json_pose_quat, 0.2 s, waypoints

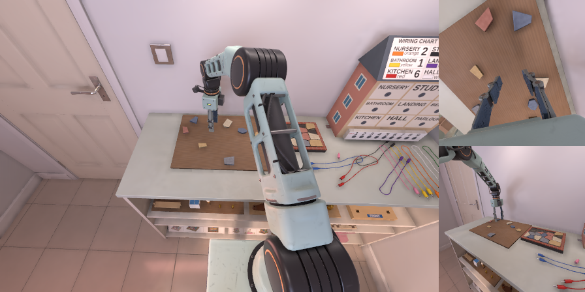R 642 185 73, 0 -1 -100, 98 -22 0, 57. Base. Camera -4 137 707, 62 2 -78, 3 -100 0
{"arm": {"position": [0.642, 0.185, 0.073], "rotation": [0.003, 0.780, 0.625, -0.005], "gripper": 0.057}, "base": [0.000, 0.000, 0.000]}

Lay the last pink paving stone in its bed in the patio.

{"arm": {"position": [0.642, 0.247, 0.069], "rotation": [-0.001, 0.769, 0.639, -0.003]}}
